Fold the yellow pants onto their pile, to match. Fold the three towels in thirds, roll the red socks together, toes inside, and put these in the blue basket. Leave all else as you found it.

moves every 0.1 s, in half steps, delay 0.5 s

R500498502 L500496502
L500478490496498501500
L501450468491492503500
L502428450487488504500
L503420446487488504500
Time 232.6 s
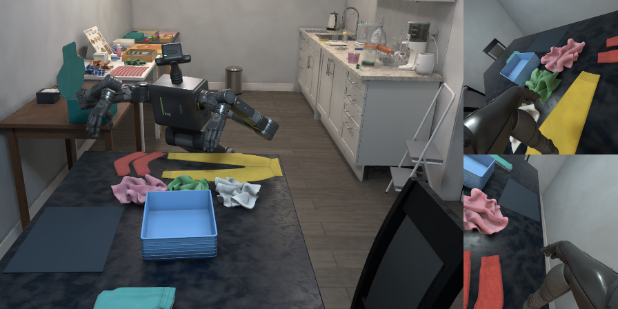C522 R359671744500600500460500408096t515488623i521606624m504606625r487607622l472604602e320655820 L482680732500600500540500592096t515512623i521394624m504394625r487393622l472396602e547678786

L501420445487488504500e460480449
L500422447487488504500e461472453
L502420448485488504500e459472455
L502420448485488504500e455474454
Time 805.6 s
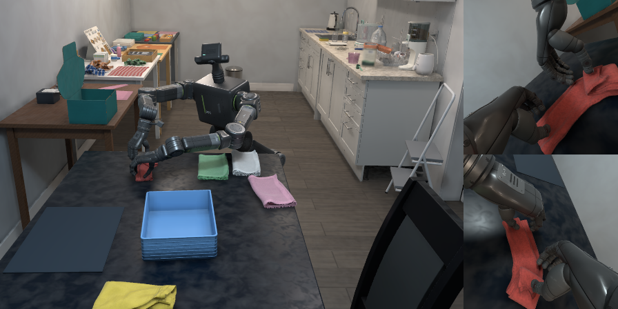C522 R401707747515597517434523428032t515524624i521570625m504570625r487570622l472573610e394655835 L403711717467594506593534485029t515475625i521431625m504431625r488431622l472429609e507675749

R501480504486500514500t500496500i500503500m500504500r500503500l500504499
R501484504488500512500
R499488504493500507500
Lt500502500
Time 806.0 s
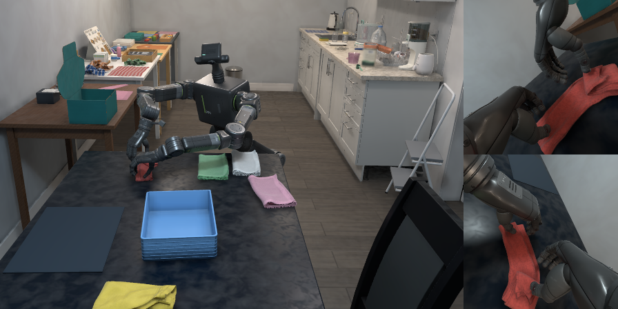C522 R400705746509599510433513427040t515520624i521575625m504574625r487575622l472577610e392654837 L403711717467594506593534485029t515475625i521431625m504431625r488431622l472429609e507675749

hold
hold
R512500514491500509500
R522500524481500515500
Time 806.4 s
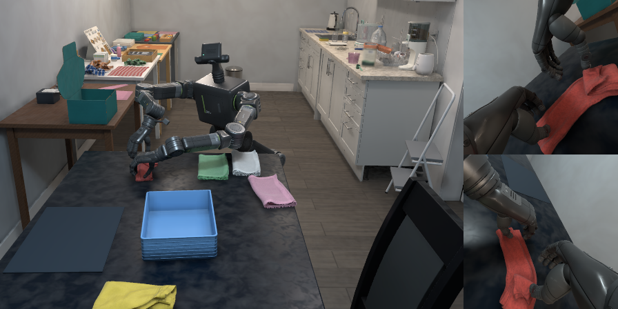C522 R400702746500600501433501426047t514516624i521578625m504578625r487578622l472581609e389651840 L403711717467594506593534485029t515475624i521431625m504431625r488431622l472429609e507675749

R529500531477500519500
R527502531479500519500
R519508521483500516500
R510514512488500510500
R503516505493500507500e500506498 Lt500501500
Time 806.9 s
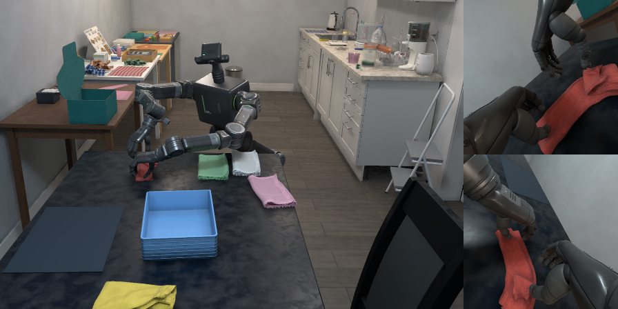C522 R400702747498600499433498426048t514515624i521578625m504579625r487579622l472581609e388650841 L403712717467594506593534485029t515475624i521431625m504431625r488431622l472429609e507675749

R501518504493500505500
R501516504493500507500
R501516506493500507500
R501508504
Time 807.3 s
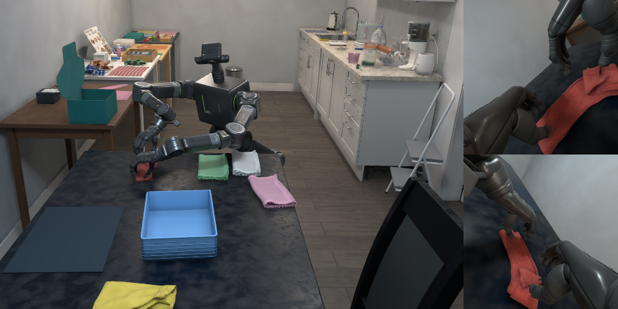C522 R405703751486598484434478428048t514515624i521578625m504579625r487579622l472581609e385651844 L403711717467594506593534485030t515476624i521431625m504431625r488431622l472429609e507675749

hold
hold
hold
R498498502t501503500i500499500r500496500l500495500
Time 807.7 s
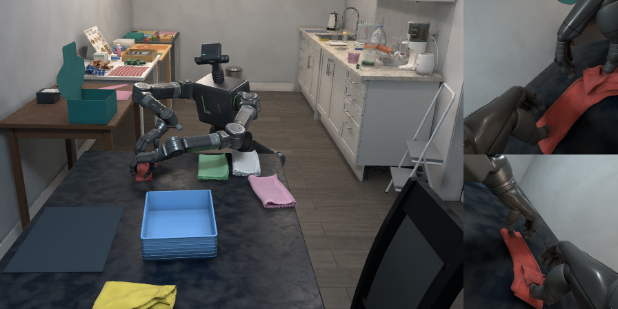C522 R405706752481596479435471429048t514515624i521578625m504579625r487579622l472581609e385652844 L403712717467594506593534485029t515475624i521431625m504431625r488431622l472429609e507675749

R494498501498500502500t501507500i500497500m500499500r500495500l500494500 Lt499501501
R490498500497500504500t500501500i500500501r500497500l500496500
R490500500495500505500t500505500i500498500m500498500r500497500l500497500
R492498501495500505500t500501500i500498500r500499500l500499500
R494498499493500505500t500503500i500494500m500495500r500497500l500497500
R494496499493500507500t500502500
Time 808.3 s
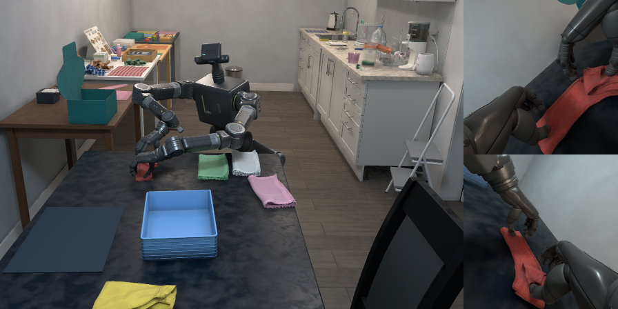C522 R405708752479595477436469430048t515516624i521578625m504579625r487578622l472580609e385653844 L403711717467594506593534485029t515475624i521431625m504431625r488431622l472429609e507675749

R496498499493500507500m500495500 Lt500501500
R498496500t500503500m500499500r500496500l500496500
Rt500508499i500496499m500499500r500495500l500496500
Rt500501500i500498500r500498500l500499500
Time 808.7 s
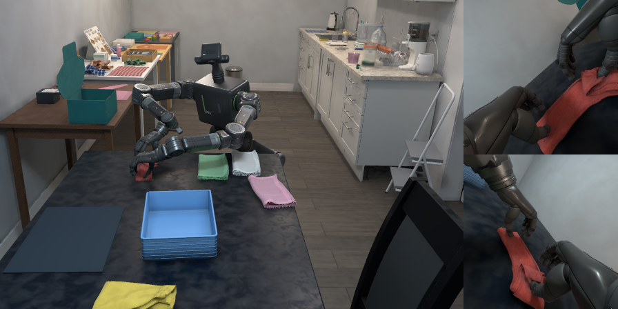C522 R403708751477594474437465431041t515521624i521576625m504577625r487574622l472575609e384654844 L403711717467594506593534485029t515475625i521431625m504431625r488431622l472429609e507675749

Rt500498500i500501500m500499500r500502500l500503500 Lt500502500
Ri500502500
hold
Rr500501500 Lt500502500
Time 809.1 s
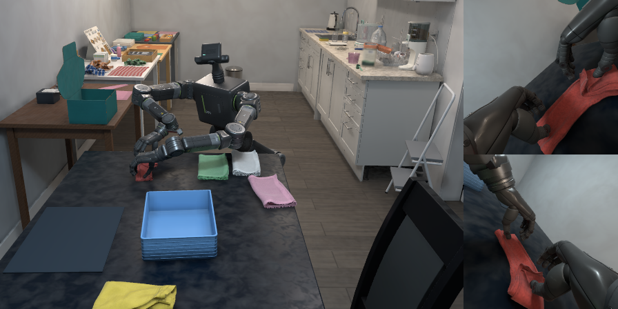C522 R403708751473592470439460432034t515523624i521571626m504572625r487571622l472573609e384655844 L403711717467594506593534485029t515475625i521431625m504431625r488431622l472429609e507675749

hold
hold
hold
hold
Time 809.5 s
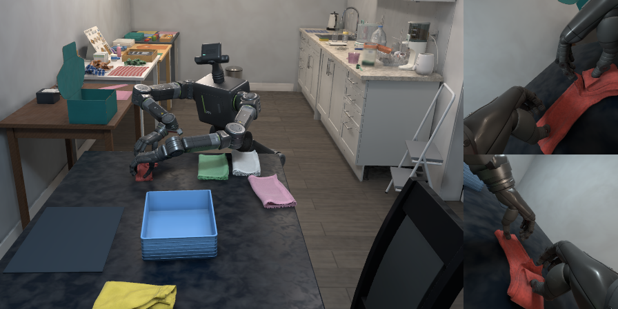C522 R403707750473592470439460432033t515523624i521570625m504571625r487571622l472573609e384654844 L403711717467594506593534485029t515475624i521431625m504431625r488431622l472429609e507675749

hold
R494494497500500498500t500499500i500501500m500501500r500502500l501501500
R489488492t500497500i500503500m500502500r500503500l500502500
R487484490503502496500
R487482490t500497500i500503500m500503500r500503500l500503500
R486484486505500495500t500497500i500503500m500503500l500503500e507488495
R484488483507500495500t500497500i500503500m500503500r500503500l500504500
R483488483507500493500t500496500i500503500m500503500r500503500l500504500 Lt499501500
R486490486507500493500i500503500r500503500
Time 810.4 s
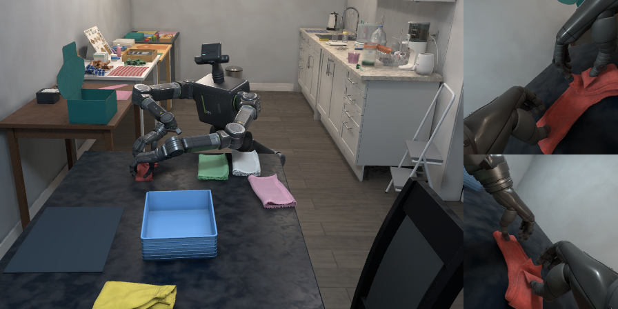C522 R401706749474592471438461432036t515521624i521572625m504573625r487573622l472575609e384654844 L403711717467594506593534485030t515475624i521431625m504431625r488431622l472429609e507675749

R493490495508500491500t500496500i500503500m500504500r500504500l500503500
R503490505509500491500m500503500
R508490511510500489500t500496500i500504500m500504500r500504500l500503500
R508490511509500491500l500503500 Lt500501500
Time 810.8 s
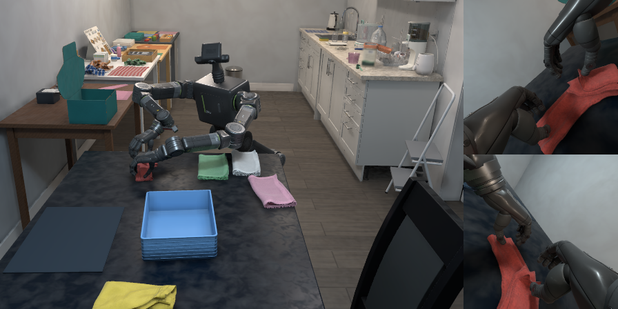C522 R398704746477594475436466431043t515518624i521576625m504576625r487576622l472579609e385652843 L403711717467594506593534485030t515476624i521431625m504431625r488431622l472429609e507675750

R505492509
R503496505502500498500
hold
Lt500501501
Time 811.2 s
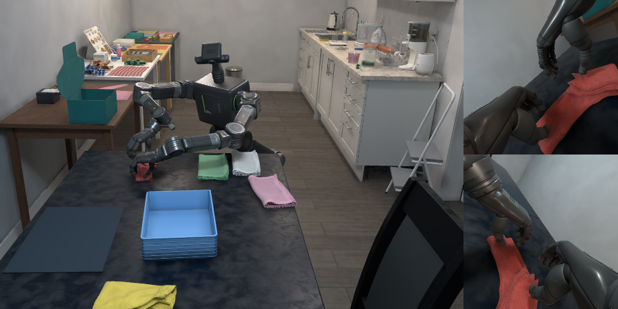C522 R398703745482597481435474429050t515514624i521579625m504580625r487580622l472582609e386651843 L403712717467594506593534485029t515475624i521431625m504431625r488431622l472429609e507675750

hold
R501498506500500498500t500499500i500501500m500501500r500501500l500501500
R512498516503500496500
R524500528505500497500t500498500i500502500m500502500r500502500l501502500e495492505
R533500536505498495500 Le496496499
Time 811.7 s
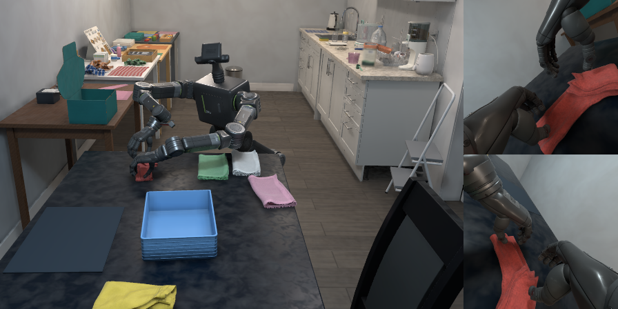C522 R399702746486598484434479428055t515512624i521582625m504582625r487582622l472585609e386650843 L403712717467594506593534485029t515475624i521431625m504431625r488431622l472429609e507675750

R535500536505500495500t500498500i500502500m500502500r500502500l500502500
R533498536507500495500m500502500 Lt500502500
R533504536507500495500t500498500i500502500r500502500
R519514523505500495500
R507524509505500495500t500498500i500502500m500502500r500502500l501499501
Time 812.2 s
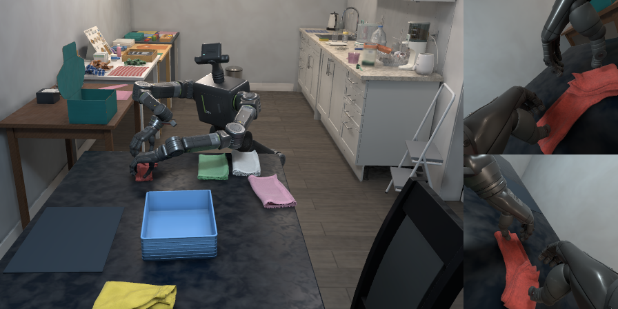C522 R402702750488598486434482428058t515511624i521583625m504583625r487584622l472586609e386650843 L403711717467594506593534485029t515475625i521431625m504431625r488431622l472429609e507675749

R498530500
R498530500503500496500l500501500
R496524499
R493516495502500498500
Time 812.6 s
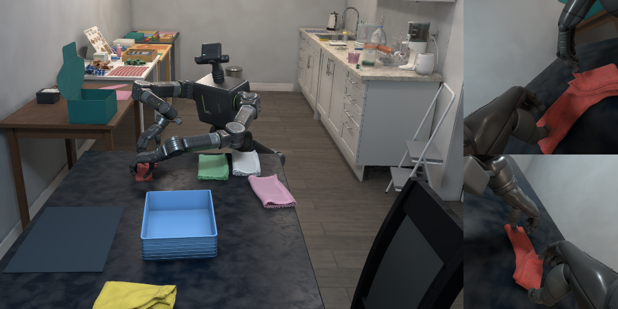C522 R409703756491599490433487427061t515509624i521585625m504585625r487586622l472588609e385649845 L403711717467594506593534485029t515475625i521431625m504431625r488431622l472429609e507674749

R493512493l500501500
R493512495502500498500
Re502500498
hold
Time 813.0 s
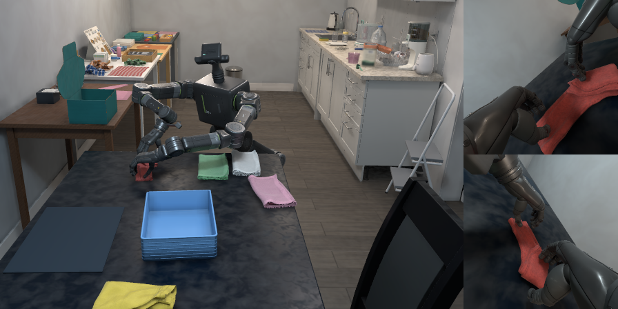C522 R409709757494600493433491427064t515507624i521587625m504587625r487587622l473588609e384652844 L403711717467594506593534485029t515475624i521431625m504431625r488431622l472429609e507674749

hold
hold
hold
Lt499501500
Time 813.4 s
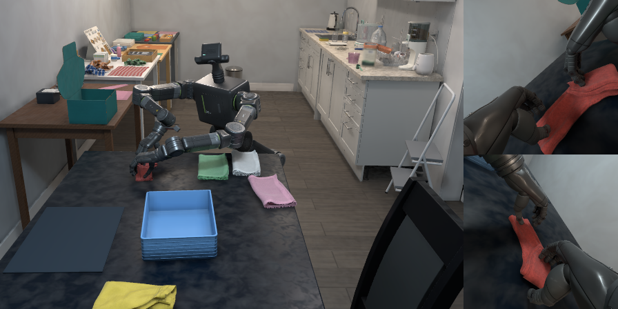C522 R407712755495600494433492426064t515507624i521587625m504587625r487587622l472590609e385654844 L403711717467594506593534485029t515475624i521431625m504431625r488431622l472429609e507674749

hold
hold
hold
hold
hold
hold
hold
Lt500502500
hold
hold
hold
Lt500501500
hold
hold
hold
hold
hold
Lt500501501
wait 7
